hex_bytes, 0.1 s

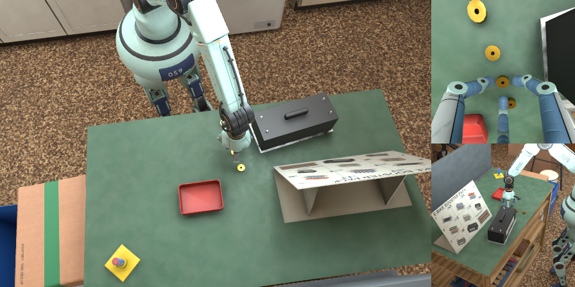R 35 1061 429, 0 100 0, 88 0 -48, 39, tips 0 -28 146, 24 14 147, -24 14 147. Base. Camera 1097, -3 92 39, 100 3 0

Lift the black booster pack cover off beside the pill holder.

8018006E07FD7FF88FB95800800800800800800800800800800800800
